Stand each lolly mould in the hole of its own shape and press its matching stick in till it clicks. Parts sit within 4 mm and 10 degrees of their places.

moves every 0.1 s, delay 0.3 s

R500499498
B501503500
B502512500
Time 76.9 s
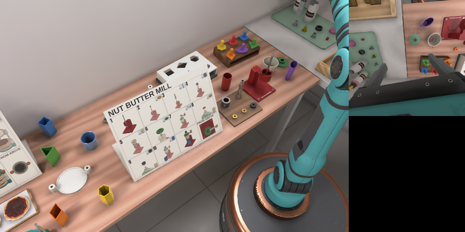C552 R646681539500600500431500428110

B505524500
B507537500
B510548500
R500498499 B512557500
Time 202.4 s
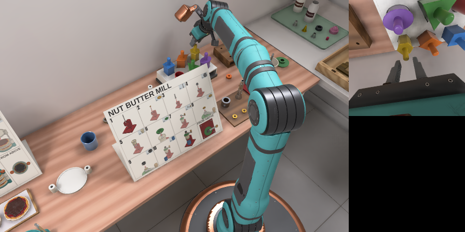C552 R525710520471590534425500434032

R557500525500510499500
R558508526500511499500
R558514526500511499500
R556518526500511500500
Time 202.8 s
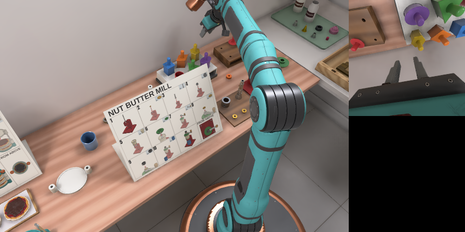C552 R539703526473590535421500439035

R555521526500511500500
R553523526500510499500
R550522524500509499500
R544519521
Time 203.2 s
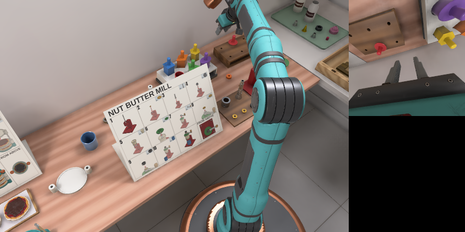C552 R558708536478590538414500450035

R533514516501504500500
R523511512
R512510508
R504510505500500499500
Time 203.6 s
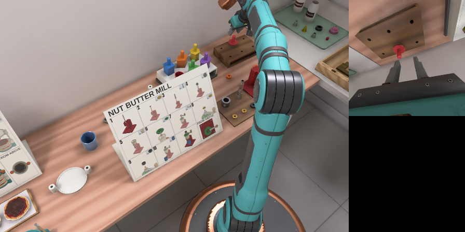C552 R574716544482590539409500458035

R499509504
R498508503
hold
hold
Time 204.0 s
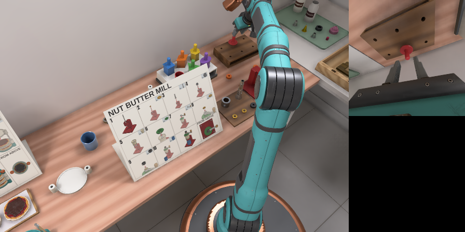C552 R578720547482590540409500459035

R500499499
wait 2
R498507503
R496515506501500501500
R494522510
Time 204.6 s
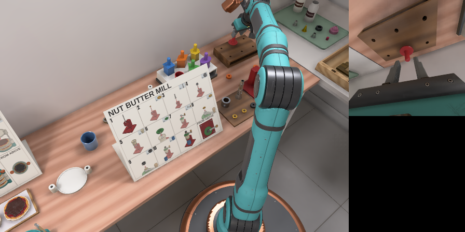C552 R578722548483590540409501459035

R495522510
R496518508
R497514505
R498508503
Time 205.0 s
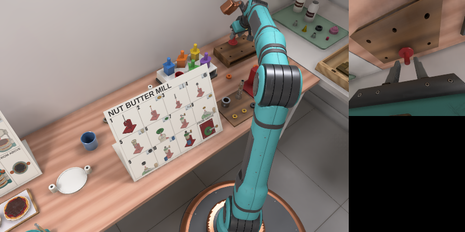C552 R577727551482590540409500459035

R499503501
hold
hold
R500498499500500500475
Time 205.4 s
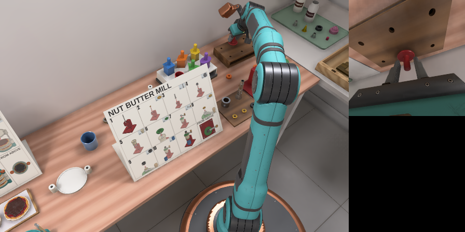C552 R576732553482590540409500459035

hold
hold
hold
hold
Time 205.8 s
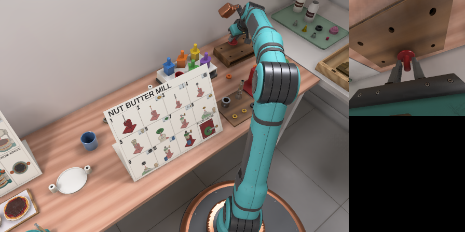C552 R576732553482590540409500459017

R500498498500500500495
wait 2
R500490499
R500480499
R500467499
R499459497
R492454490
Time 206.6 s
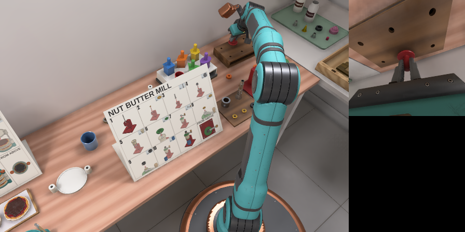C552 R576732553482590540409500459015

R482454480500502500500
R469458469500505500500
R460465460500508500500
R454473456500510500500
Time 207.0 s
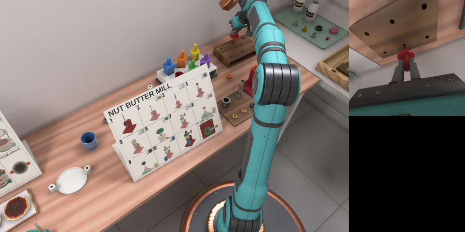C552 R575720553482590540409500459015

R451478454500511500500
R449482455500512500500
R448484455500513500500
R447486456500513500500
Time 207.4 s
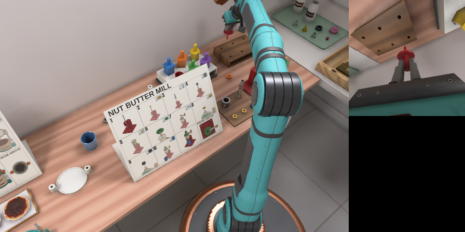C552 R563708541485590541406500466015

R447487456500513500500
R446489456500512500500
R446490456500512500500
R447493455500512500500
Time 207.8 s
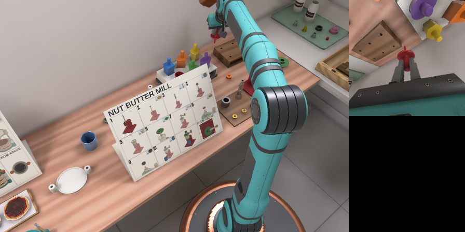C552 R546703526492590543402501481015

R448496453500513500500
R452499449500512500500
R456502446500512500500
R464504445500509501500
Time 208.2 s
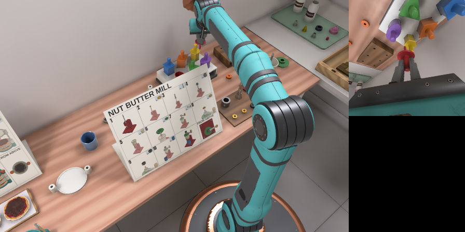C552 R528700511499590544400501495015

R471506448500506501500
R480507457
R487508469
R494510483
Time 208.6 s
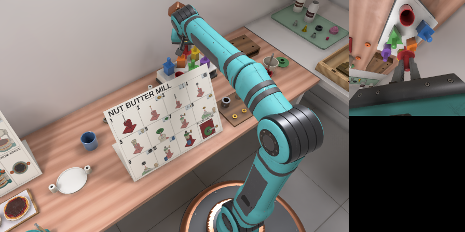C552 R513700494505590544400501509015

R498512492
R500512497
R500509499
R501505499
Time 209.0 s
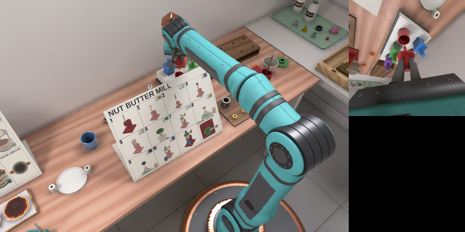C552 R507703482506590544401501512015

hold
hold
hold
R500511500500501500500
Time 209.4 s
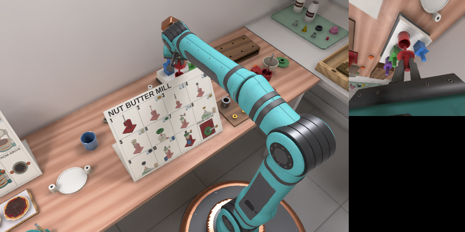C552 R507707481506590544401501511015

R501522500500502500500
R501530500
R501527499
R501520498
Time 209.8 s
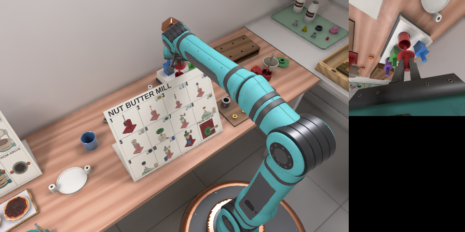C552 R507709481506590544401501512015

R500514498
R500511499
R500509500
R501506500
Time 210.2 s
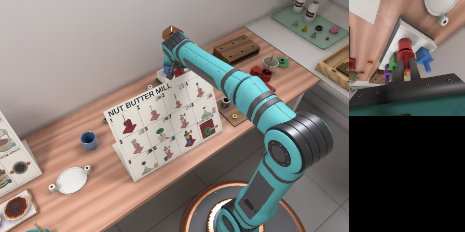C552 R507718482506590544401501513015

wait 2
R500502500
R500499499499501500518
hold
R500498499500500500500
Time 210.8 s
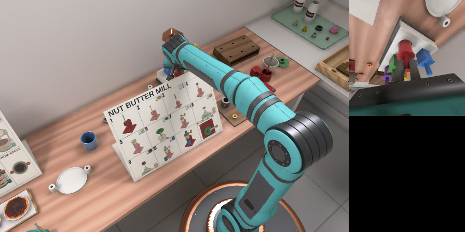C552 R507720482506590544401501513015

R501497499
R501496499
R501490499
R500482499
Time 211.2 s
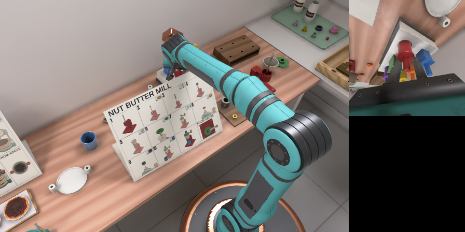C552 R507720482507590543401501514033

R500471499
R500463498500500500530
R500454495
R499448490
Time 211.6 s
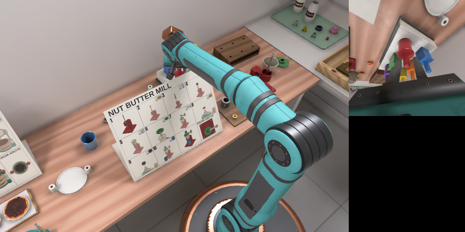C552 R507717482507590544401501513033

R498450481
R497457473
R497469472
R497479476
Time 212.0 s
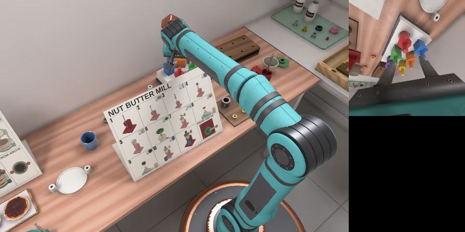C552 R507702480507590543401501513063

R498490486
hold
hold
hold
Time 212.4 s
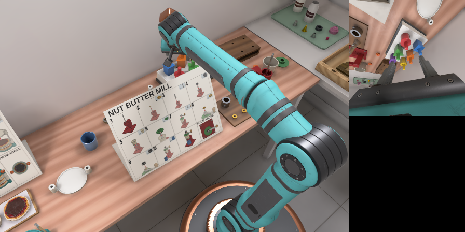C552 R506691471507590544401501513063

hold
hold
R501499499
hold
R501500499
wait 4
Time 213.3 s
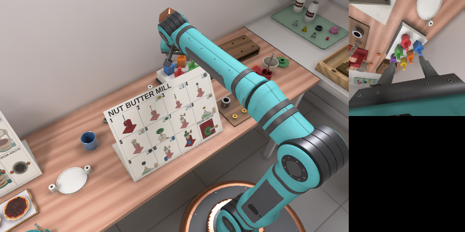C552 R506691471507590543401501513063

hold
hold
hold
hold
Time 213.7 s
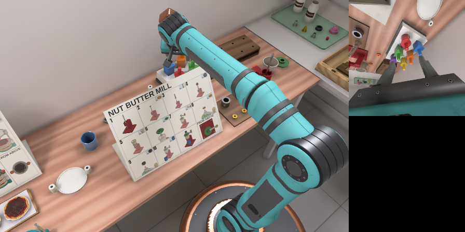C552 R506691471507590543401501513063

hold
hold
hold
hold
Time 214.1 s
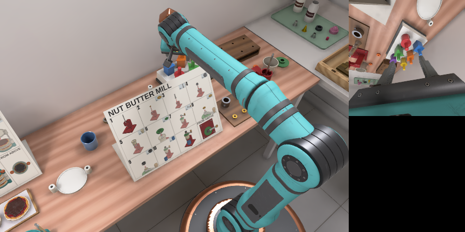C552 R506691471507590543401501513063

done
